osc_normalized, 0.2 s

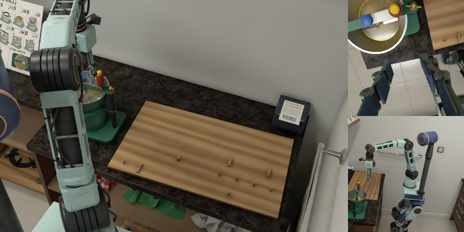R 442 247 1143, 0 2 -100, 3 -100 -2, 50. Base. Camera -418 -396 2013, 66 25 -71, 38 -92 2

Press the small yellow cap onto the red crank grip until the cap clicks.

[-0.004, 0.000, -0.004, 0.000, 0.000, 0.000, 0.27, 0.000, 0.000, 0.000]
